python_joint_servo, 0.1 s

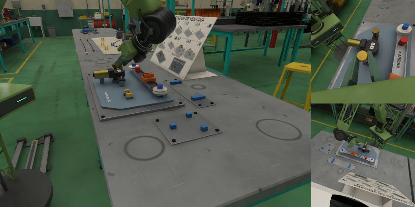R joints -7 37 107 26 83 -160, 645 182 105, -71 34 -62, 45 89 -2, 23. Torso joints 561. Base. Camera 950 -549 301, -20 89 -42, 98 22 -1
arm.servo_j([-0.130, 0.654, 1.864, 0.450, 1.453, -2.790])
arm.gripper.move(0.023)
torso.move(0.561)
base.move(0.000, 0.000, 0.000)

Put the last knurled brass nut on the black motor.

arm.servo_j([-0.132, 0.665, 1.876, 0.456, 1.431, -2.819])
arm.gripper.move(0.000)
